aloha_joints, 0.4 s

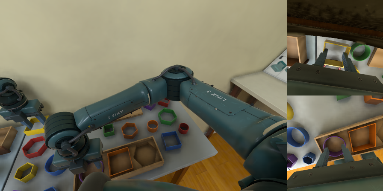R joints 81 0 -95 103 -101 86 -72, 308 88 62, 1 1 -100, -8 -100 -1, 40. L joints 86 44 -98 73 -90 76 -155, 561 302 51, 4 -1 -100, -8 -100 0, 47. Torso joints 385. Base. Camera 109 -27 501, 71 -24 -66, -32 -95 0
[1.496, 0.762, -1.716, 1.268, -1.576, 1.333, -2.713, 0.43, 1.412, 0.003, -1.664, 1.795, -1.760, 1.509, -1.252, 0.37, 0.385, 0.000, 0.000, 0.000]

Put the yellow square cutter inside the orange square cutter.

[1.550, 0.800, -1.706, 1.481, -1.589, 1.388, -2.536, 0.46, 1.447, 0.214, -1.644, 1.926, -1.730, 1.514, -1.338, 0.37, 0.385, 0.000, 0.000, 0.000]
